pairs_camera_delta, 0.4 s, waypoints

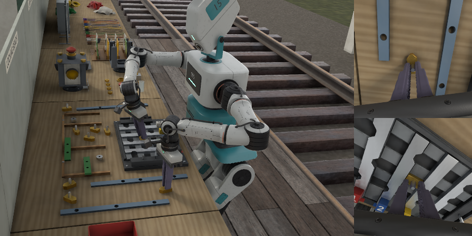R -160 77 1858, 17 79 59, -60 -40 69, 22. L -40 257 1556, -7 89 44, -45 -43 78, 11. Base. Camera 953, 7 -89 -44

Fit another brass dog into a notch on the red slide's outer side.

R: position x=+1 y=-11 z=-5 | L: position x=+1 y=-14 z=-6 rotation rx=-0.1 ry=+0.4 rz=+0.2 grip=-11 | base forward=+0 left=+0 turn_left=+0.0
